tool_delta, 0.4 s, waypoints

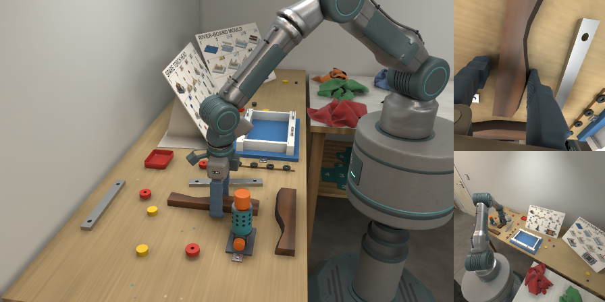R -15 586 824, 2 100 9, 18 -9 98, 67. Base. Camera 598, 0 48 88, 100 0 0

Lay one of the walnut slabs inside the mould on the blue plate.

R500500500500500500460 B500500500
